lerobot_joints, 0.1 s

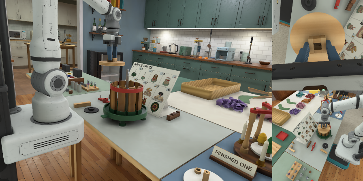R joints -14 -5 116 -2 70 -100, 410 82 321, 0 -4 -100, 90 43 -2, 39. Torso joints 409. Base. Camera -151 -797 428, 63 73 -26, 77 -63 7
{"j1.pos": -14.5, "j2.pos": -5.0, "j3.pos": 116.0, "j4.pos": -2.3, "j5.pos": 69.6, "j6.pos": -100.3, "grip.pos": 36, "t1.pos": 409.4, "forward.pos": 0.0, "left.pos": 0.0, "turn_left.pos": 0.0}

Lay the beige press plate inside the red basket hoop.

{"j1.pos": -4.6, "j2.pos": -4.4, "j3.pos": 113.6, "j4.pos": -1.2, "j5.pos": 71.1, "j6.pos": -97.5, "grip.pos": 26, "t1.pos": 409.5, "forward.pos": -0.1, "left.pos": 0.0, "turn_left.pos": 0.0}
